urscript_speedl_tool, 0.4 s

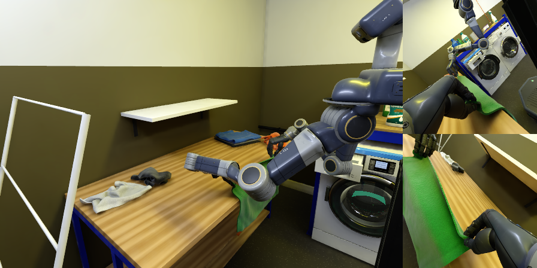R 416 489 1200, -21 98 2, -97 -21 15, 1, tips 12 36 125, 21 52 126, 4 52 128, -13 47 121, -28 49 109. L 133 485 879, 38 90 21, -79 43 -43, 0, tips 16 -37 125, 22 -53 126, 4 -52 126, -13 -51 123, -28 -49 110. Base. Camera 1354, -1 28 96, 100 3 0

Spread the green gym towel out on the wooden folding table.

speedl(in_tool([0.000, 0.000, 0.000, 0.00, 0.00, 0.00]), a=5) # right
rq_move(255) # right
set_thumb([0.000, 0.000, 0.000]) # right
set_index([0.000, 0.000, 0.000]) # right
set_middle([0.000, 0.000, 0.000]) # right
set_ring([0.000, 0.000, 0.000]) # right
set_little([0.000, 0.000, 0.000]) # right
speedl(in_tool([0.000, 0.000, 0.000, 0.00, 0.00, 0.00]), a=5) # left
rq_move(255) # left
set_thumb([0.000, 0.000, 0.000]) # left
set_index([0.000, 0.000, 0.000]) # left
set_middle([0.000, 0.000, 0.000]) # left
set_ring([0.000, 0.000, 0.000]) # left
set_little([0.000, 0.000, 0.000]) # left
set_base([0.000, 0.000, 0.000])
